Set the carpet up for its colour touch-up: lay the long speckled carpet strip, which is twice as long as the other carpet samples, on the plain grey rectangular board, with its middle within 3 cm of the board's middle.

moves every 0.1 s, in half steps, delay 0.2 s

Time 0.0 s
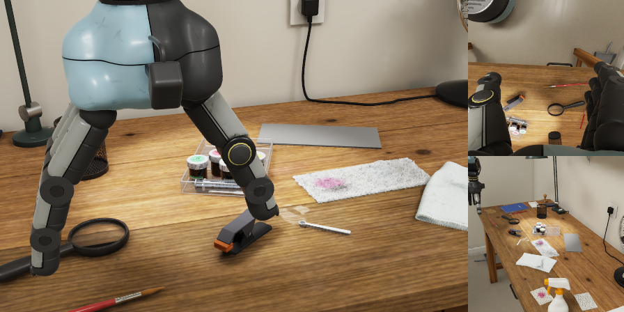C525 R484561348501600500403501474152t500408676i530590678m500590678r470590678e565411329

hold
R510502514500506500500t500503500i500497500m500497500r500497500
R523504534500514500500t500507500i500493500m500493500r500493500
R541508561500524500500t500510500i500490500m500490500r500490500
R554510578502530501500t500510499i500490499m500490499r500490499
R562514591502536501500t500509499i500490499m500490499r500490499
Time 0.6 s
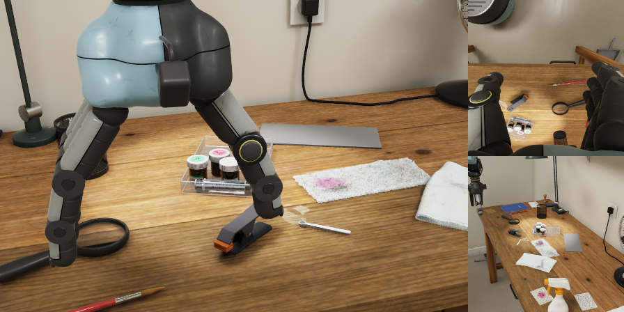C525 R488562354501600500401501483145t500414677i530583679m500583679r470583679e567411331

R564514595500536500500t500508500i500490500m500490500r500490500
R564514595500536500500t500507500i500490500m500490500r500490500
R564514592500536500500t500507500i500494500m500494500r500494500
R562514591502538501500t500507500i500495500m500495500r500495500
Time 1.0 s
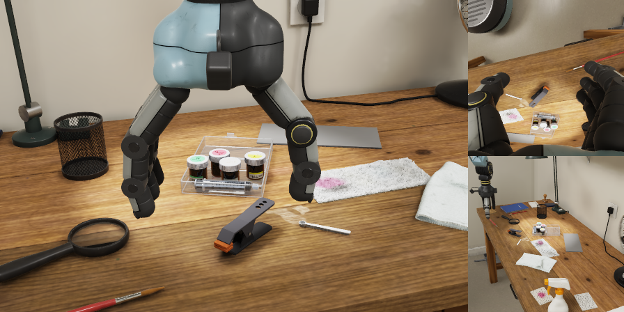C525 R501565372500600500400500508122t500424676i530570678m500570678r470570678e571410338

R564514592502538501500i500499500m500499500r500499500
R564514592502536501500t500502501i500495501m500495501r500495501
R566514593500536500500t500498499i500498500m500498500r500498500
R563514594500536500500t500501499
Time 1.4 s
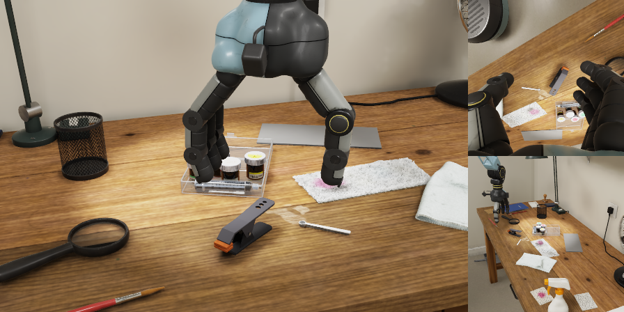C525 R513568390500600501406500533112t500430677i530566678m500566678r470566678e575411346

R563514594500538500500
R562514591502536501500t500512500i500495500m500495500r500495500
R564514592502536501500t500502500i500501500m500501500r500501500
R563512594502536501500t500501500i500501500m500501500r500501500
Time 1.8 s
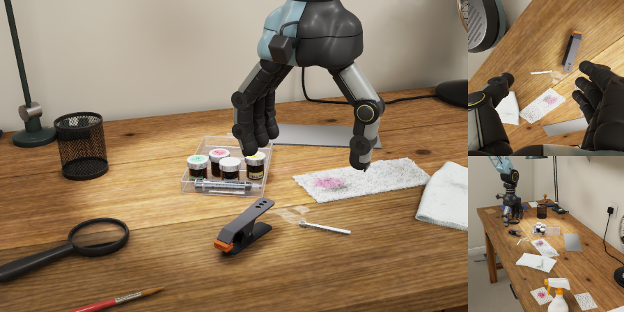C525 R526571409500600501417499556108t500432676i530564678m500564678r470564678e578413354

R563512594500538500500e511520538
R564516592500536500500
R562520591502536501500
R563526589502536501500
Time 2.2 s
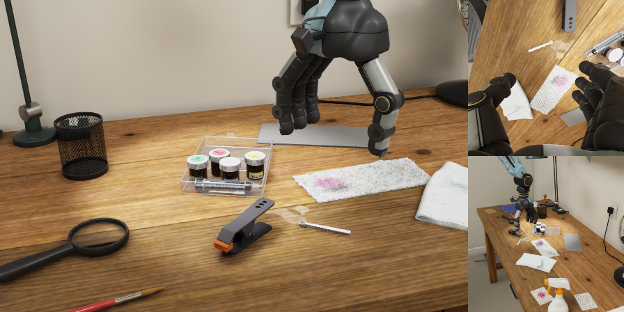C525 R538573428500600501434499575107t500434676i530564678m500564678r470564678e581417363

R562534588502538501500
R554546578500536500500
R544558565500532500500
R529558540502526501500
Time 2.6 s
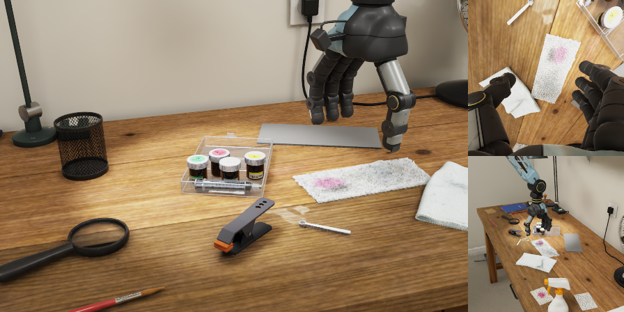C525 R550580445500600501456499590107t500434676i530564678m500564678r470564678e583425374

R515546522502518501500
R504528505502510501500
hold
hold
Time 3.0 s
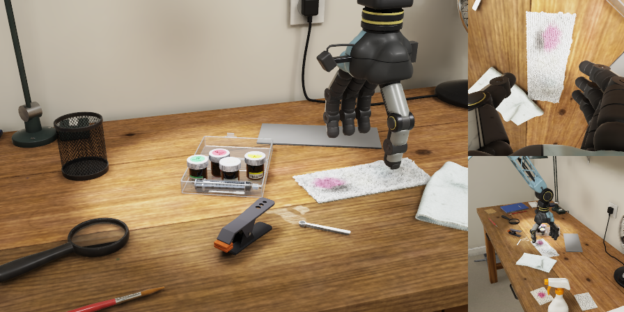C525 R554590451499600501469499595107t500434676i530564678m500564678r470564678e582433380

hold
hold
R500518500
R499536502
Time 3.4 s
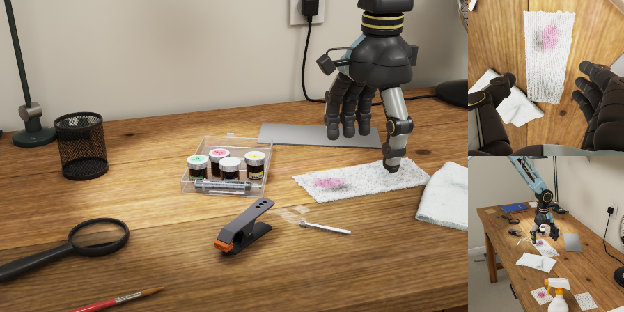C525 R554590451499600502469498595107t500434676i530564678m500564678r470564678e582433380

R499552502
R498554503
R502544501
R502532501
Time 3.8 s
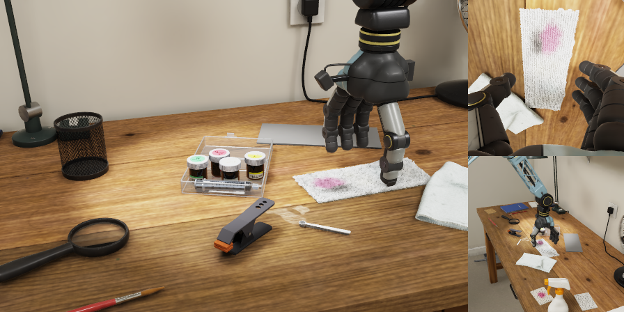C525 R554599451499600501469498595107t500434676i530564678m500564678r470564678e580439383

R502514501
hold
hold
hold
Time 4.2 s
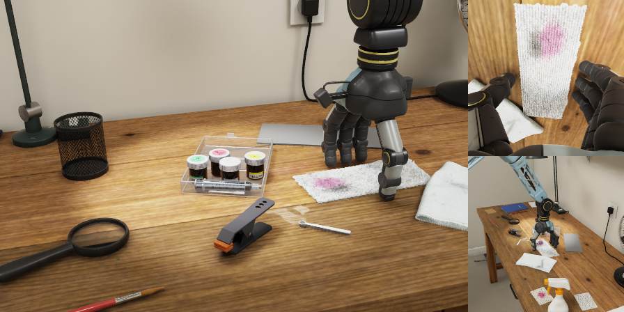C525 R554603451499600501469499595107t500434676i530564678m500564678r470564678e580441385

Rt500504500i500497500m500497500r500497500
Rt500507500i500493500m500493500r500493500
Rt500510500i500490500m500490500r500490500
Rt500511500i500489500m500489500r500489500
R500502500i500488500m500488500r500488500
Rt500507500i500488500m500488500r500488500
Rt500507500i500488500m500488500r500488500
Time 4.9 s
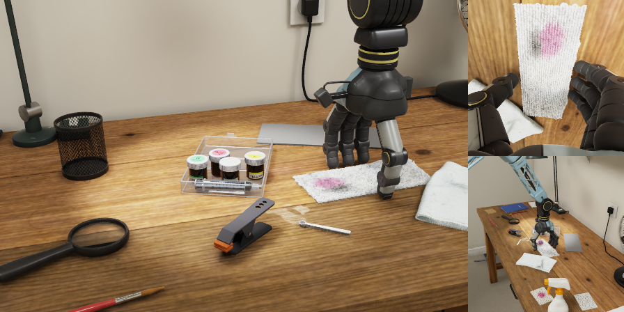C525 R554603451499600501469499595089t500442676i530554678m500554678r470554678e580441385

Rt500509500i500488500m500488500r500488500
Rt500511500i500495500m500495500r500495500
Rt500512500i500495500m500495500r500495500
Rt500512500
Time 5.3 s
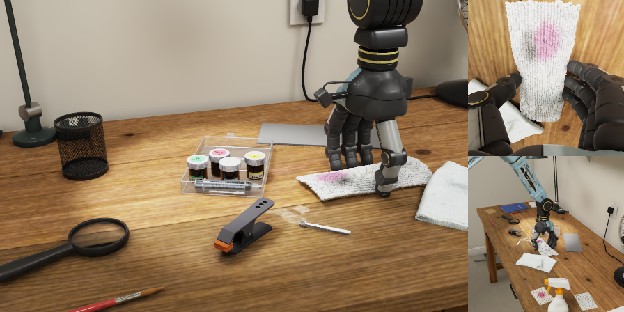C525 R554603451499600501469499595071t500446676i530541678m500541678r470541678e580441385

Rt500504500
Rt500513498i500491498m500491498r500491498
Rt500522495i500486497m500486497r500486497
R500496500t500525494i500486497m500486497r500485497
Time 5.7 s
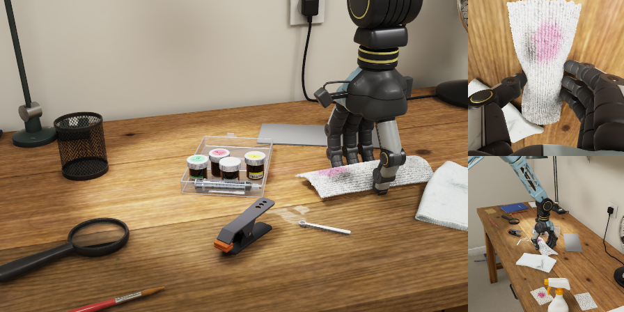C525 R554603451499600501469499595061t500454676i530538678m500538678r470538678e580441385

R500482500t500517497i500489499m500489499r500489499
R499464504t500506500
R500450507t500499502i500496501m500496501r500496501
R499448509t500496502m500498501
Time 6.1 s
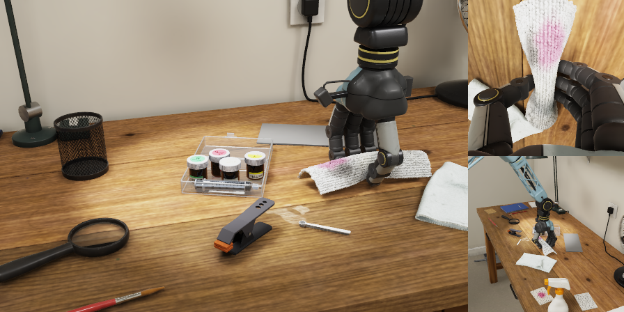C525 R554601451499600502469498595024t500475672i530523676m500523676r470523676e580439384

R497456508t500496502i500498501m500499501r500498501
R498472506
Rt500497501i500499501m500500501r500499501
Rt500498501
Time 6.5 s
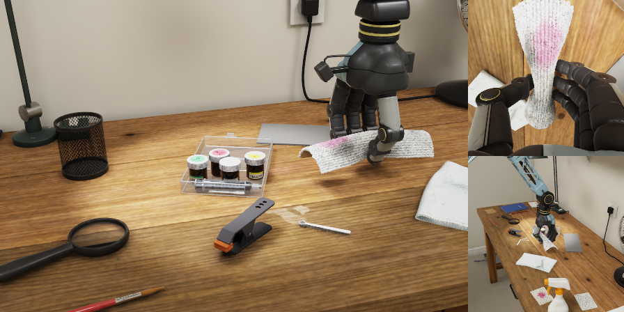C525 R554592453499600502469498595026t500471674i530521677m500520677r470521677e582434381

hold
hold
hold
R494496524500508500500
R486492553500516500500
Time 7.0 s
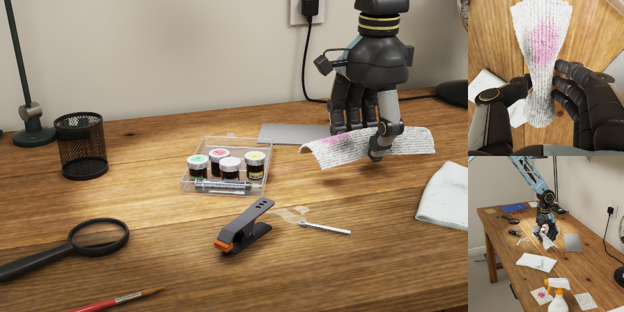C525 R553591453499600502469498595029t500468675i530521678m500521678r470521678e582434381

R479490587500524500500e480548523
R474492605500528500500t500499500
R472494616500530500500
R472498616500532500500
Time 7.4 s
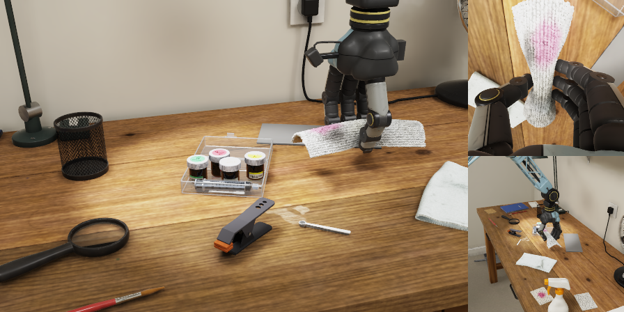C525 R551589465500600501481499598029t500468676i530521678m500521678r470521678e579443385

R475502611502530501500
R475506603502528501500t500501500
R479528587502524501500
R484554568502518501500
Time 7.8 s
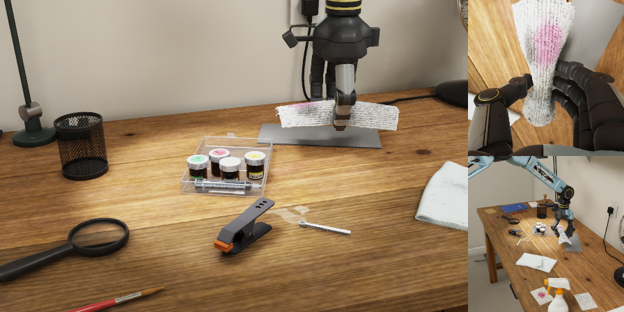C525 R545589488500600501502499600030t500467676i530521678m500521678r470521678e578462395

R490564541502510501500
R495552518
R499528504503502502500
hold
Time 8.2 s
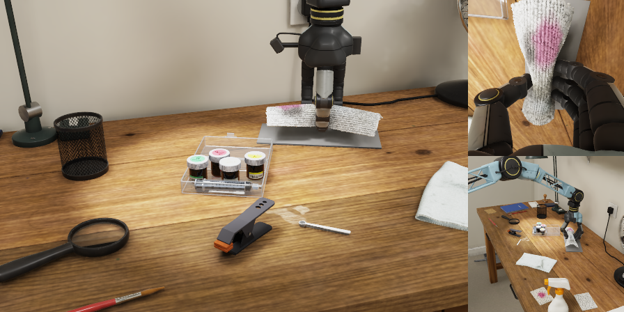C525 R542599500501600500513500599030t500467676i530521678m500521678r470521678e578481401

R500500500502500501500
hold
hold
hold
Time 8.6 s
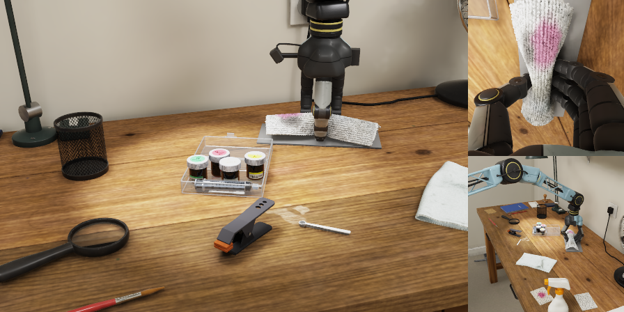C525 R542601500500600502513498599030t500467676i530521678m500521678r470521678e578481401

Rt500499500i500501500m500502500r500501500
Rt500491501i500513502m500513502r500513502
Rt500478501i500524502m500524502r500524502
Rt500473500i500531501m500531501r500531501
Rt500475499i500523499m500524500r500523499
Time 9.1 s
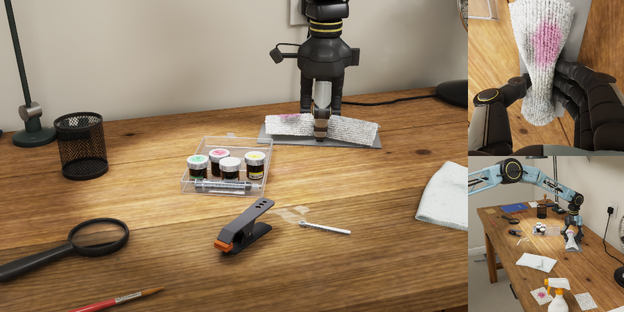C525 R542601500500600502513498599049t500459677i530532680m500532679r470532680e578481401

Rt500481498i500518498m500519498r500518498
Rt500492499
Rt500499500
Rt500503500
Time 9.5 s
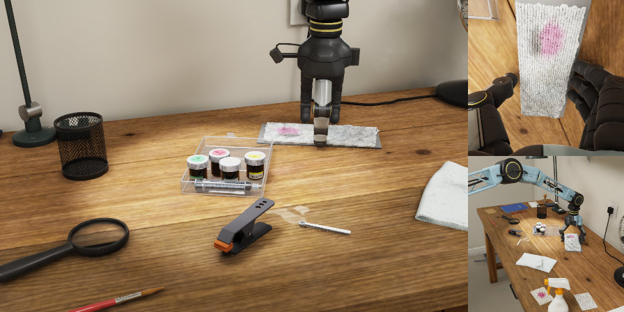C525 R542601500500600502513498599100t500435676i530558679m500558678r470558679e578481401

hold
R501494498
R501478498
R502456497
R505428489
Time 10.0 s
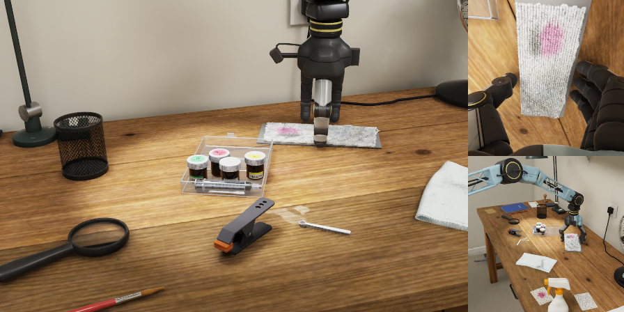C525 R542600500500600502513498599100t500437676i530560678m500561678r470560678e578480401

R510412481
R514406471
R516418468
R511440472e496438469
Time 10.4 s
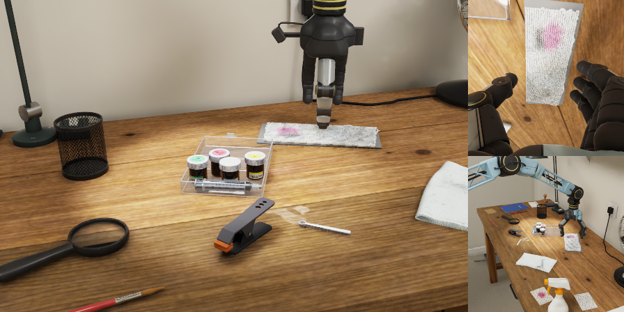C525 R543586497500600502513498599100t500437676i530560678m500561678r470560678e579464396

R509462479
R505484489
hold
hold
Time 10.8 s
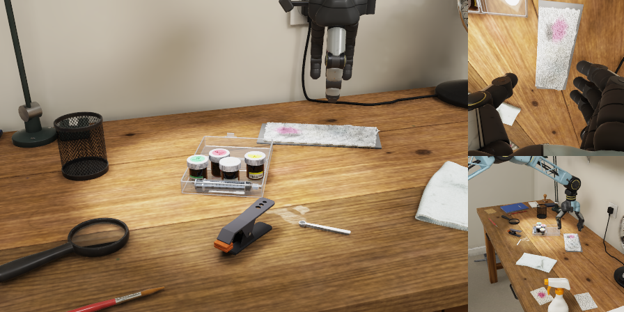C525 R545575492500600502513498599100t500437676i530560678m500561678r470560678e579455392

R500500500
hold
hold
hold
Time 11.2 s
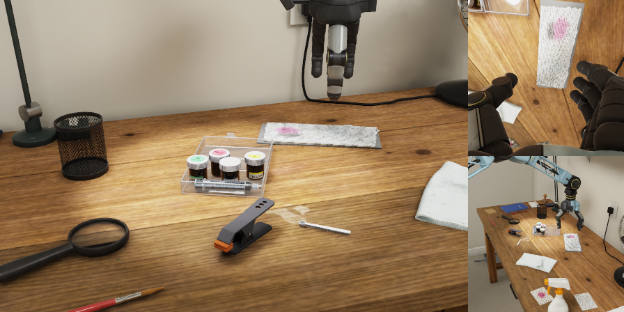C525 R546575492500600502513498599100t500437676i530560678m500561678r470560678e579455392

hold
hold
hold
hold
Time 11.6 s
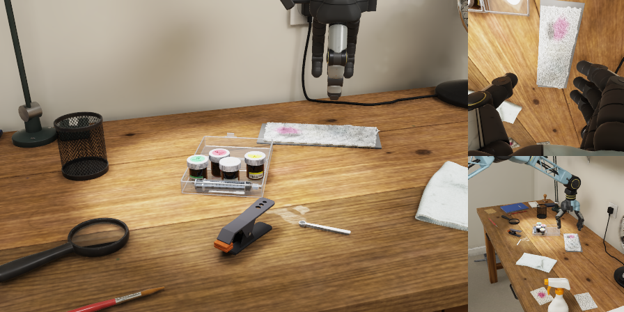C525 R546575492500600502513498599100t500437676i530560678m500561678r470560678e579455392

hold
hold
hold
hold
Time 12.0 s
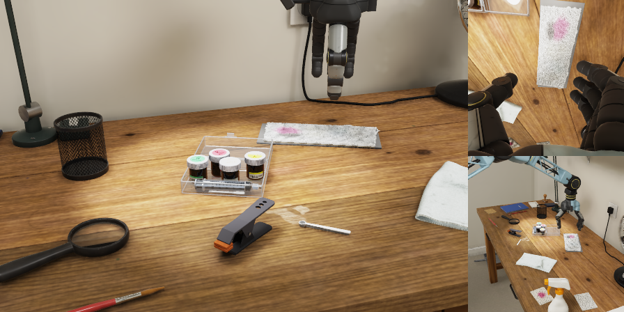C525 R546575492500600502513498599100t500437676i530560678m500561678r470560678e579455392

done
